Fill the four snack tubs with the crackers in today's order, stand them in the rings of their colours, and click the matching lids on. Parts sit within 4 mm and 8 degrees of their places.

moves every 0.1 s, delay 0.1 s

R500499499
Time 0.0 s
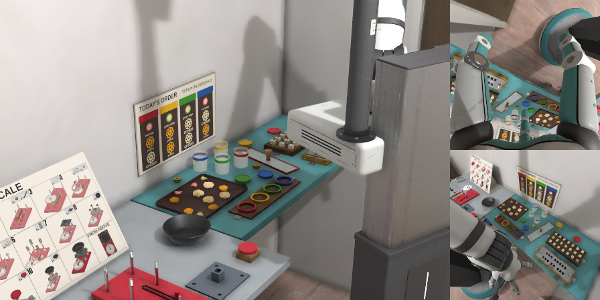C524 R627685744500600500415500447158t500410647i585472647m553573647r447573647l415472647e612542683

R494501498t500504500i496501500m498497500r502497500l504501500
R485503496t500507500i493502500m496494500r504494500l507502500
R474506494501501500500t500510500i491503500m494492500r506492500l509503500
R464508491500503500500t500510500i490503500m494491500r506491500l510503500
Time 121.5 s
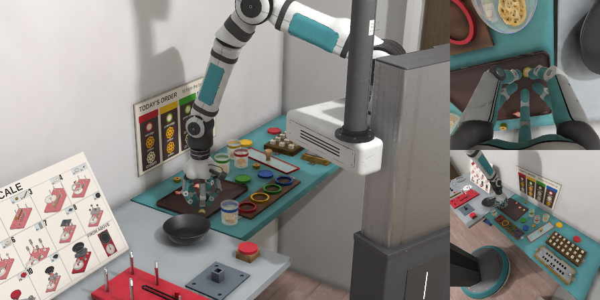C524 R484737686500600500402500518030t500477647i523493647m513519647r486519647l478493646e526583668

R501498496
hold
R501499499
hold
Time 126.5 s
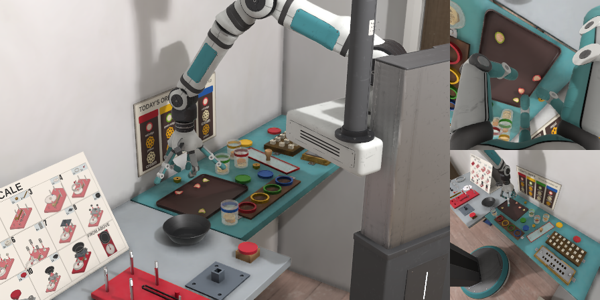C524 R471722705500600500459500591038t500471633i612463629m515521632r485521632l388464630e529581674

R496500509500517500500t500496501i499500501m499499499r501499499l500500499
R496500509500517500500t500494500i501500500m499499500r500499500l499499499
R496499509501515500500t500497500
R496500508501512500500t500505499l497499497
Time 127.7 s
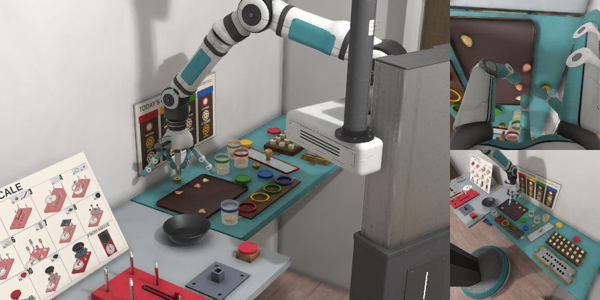C524 R465726715500600500494500600031t500475632i610464632m514518632r487519632l389464631e528591679

R501507500i501500499
hold
hold
Ri502499498
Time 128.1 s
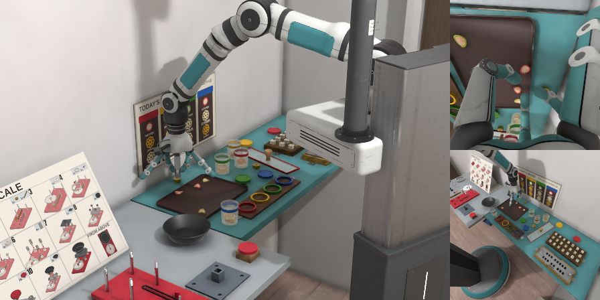C524 R465728716500600500494500600031t500476632i611464631m514519632r487519633l389464631e527594679

hold
Ri502499498
hold
hold
R501506500500498500500
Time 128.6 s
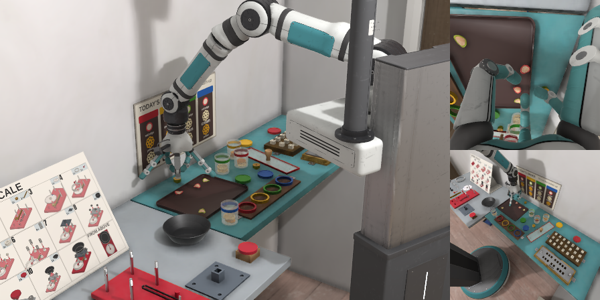C524 R465728716500600500494500600031t500476632i613463629m514519632r487519633l389464631e527594679

R502515500500495501500
R502523500500494501500
R501526500500494500500
R501524500500494500500
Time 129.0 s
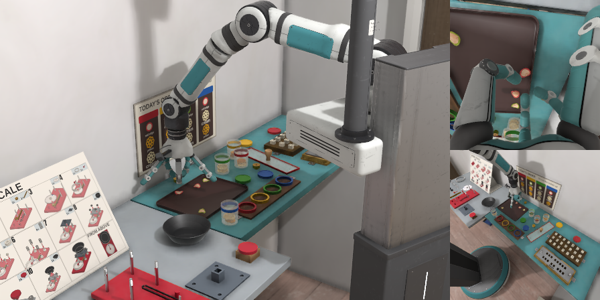C524 R465736716500600500487500599031t500476632i613463629m514519632r487519633l389464631e526601680

R502518500500495500500
R502512500500497501500
R501509499
R501504499
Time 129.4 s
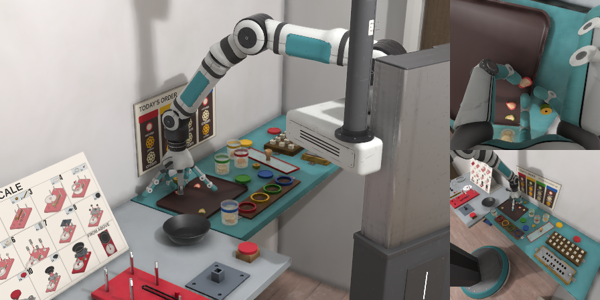C524 R465744716500600500481500598031t500476632i613463629m514519632r487519633l389464631e525607681

hold
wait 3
R501499500t500502500m498499500r501498500
Rt500505500m496496500r503496500
Rm497496500
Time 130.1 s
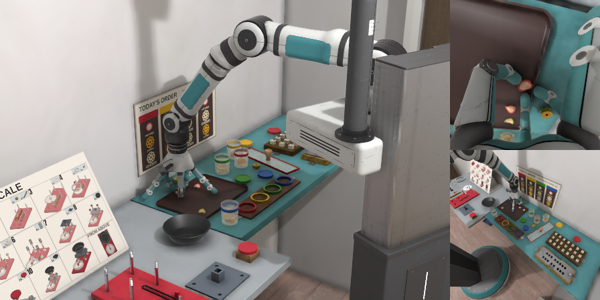C524 R465745716499600500481500598030t500477632i613463629m514519632r487518633l389464631e525608681

Rt500504500m501501500r503496500
Rt500504500m502502500r503496500
Rt500504500
Rt500500499m499498499r500499499l499500499
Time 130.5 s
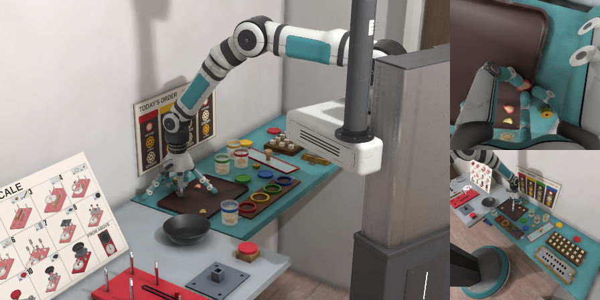C524 R465745716500600500481500598022t500482633i613463629m513518632r490514633l389464631e525608681

Rt500501498i497501503m498497499r501498498l501500501
Ri495502504l503501502
Rt500503499i495502505m498497500r501498499l503501503
Rt500502499i496501503m499498500
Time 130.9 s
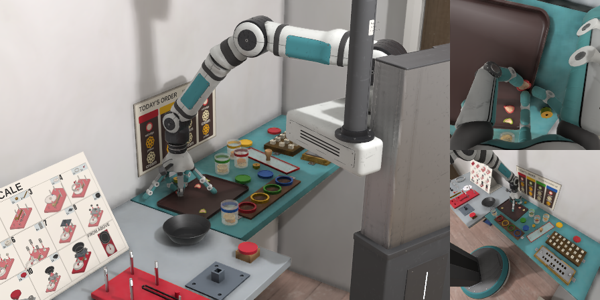C524 R465745716500600500481500598021t500482632i609464632m512516632r491514632l391465633e525608681

Ri495502504l504502504
Ri496501503l503501502
R502498500i496501503l501500501
R502490500
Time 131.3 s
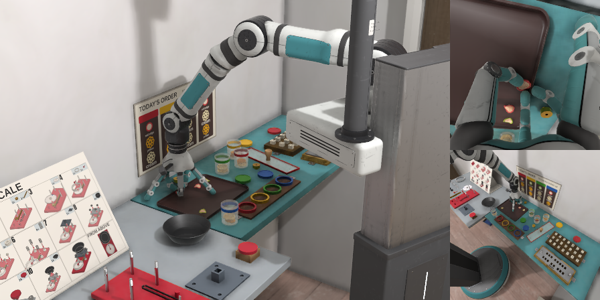C524 R465745716499600500481500598020t500482633i605466636m512516633r491514632l395466636e525607681

R502479499500499500500i497501502m498499499l501500501
R505465495500493500500t500502499r500498499l500500499
R510457489500485500500r501499499
R520460479500478500500t500501500l499500499
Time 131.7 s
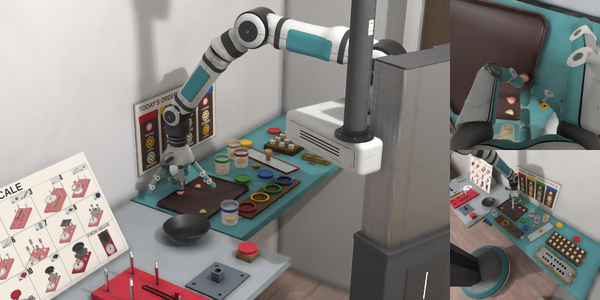C524 R466737715500600500476500597017t500483631i602467638m511515632r491512632l395466636e526599680

R524474475500478499500t500501501i511496491m499498501r501499501l491497492
R515489485500488499500t500499501m501500501r499501501
Rt500501500i507498494m499499500r501499500l492498493
R500500500500500500500t500501500i504499496m499499500r500499500l495498495
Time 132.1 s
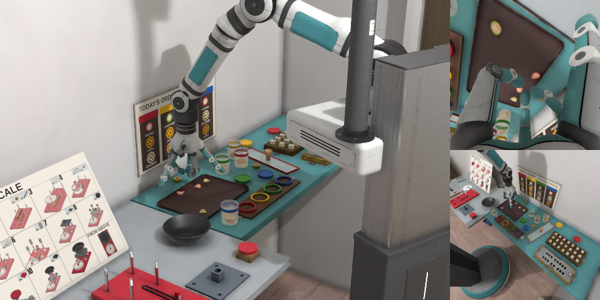C524 R473725707500600500451500587016t500484632i610464631m510514633r491512632l391465633e529583676

Rt500501500i502500498m499499500r500499500
Rt500501499i499501501m499498499r501498499l498499498
R502499500t500497500i501500499m501501500r498503500
R502503501500502500500t500493500m503504500r496506500
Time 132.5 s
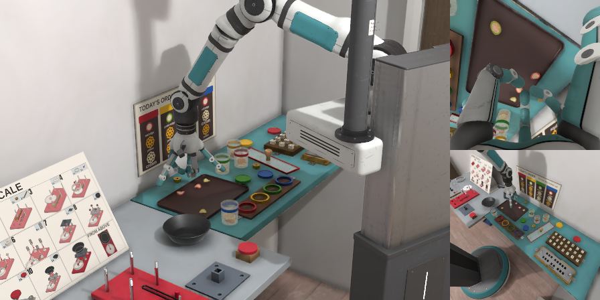C524 R473725708500600500451500587014t500485631i611464630m509513632r492511632l391464633e529583676

R501506502500504500500t500490501m505507501r494509501l496499496
R501508503500506500500t500489501m507509501r493510501
R501507503500507500500t500489501m507510500r493510500
R501507502500508500500t500489504m507510504r493510504
